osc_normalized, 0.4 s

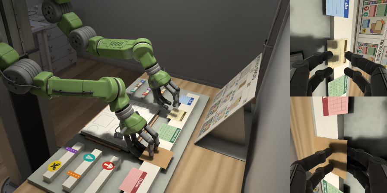R 631 -86 43, 57 1 -82, -82 -1 -57, 22, tips 18 -19 146, 18 19 146, -18 19 146, -18 -19 146. L 615 174 86, 57 1 -82, 82 1 57, 22, tips 18 19 147, 18 -19 146, -18 -19 146, -18 19 146. Base. Camera 868 -663 657, -35 77 -53, 90 43 5

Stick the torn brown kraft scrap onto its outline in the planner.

[0.011, -0.004, 0.021, -0.009, 0.104, 0.000, 0.78, 0.000, 0.030, 0.001, 0.000, -0.023, 0.000, 0.000, -0.023, 0.000, 0.000, 0.023, 0.000, 0.000, 0.000, 0.000, 0.000, 0.000, 0.000, 0.64, 0.000, 0.000, 0.000, 0.000, 0.000, 0.000, 0.000, 0.000, 0.000, 0.000, 0.000, 0.000, 0.000, 0.000, 0.000]
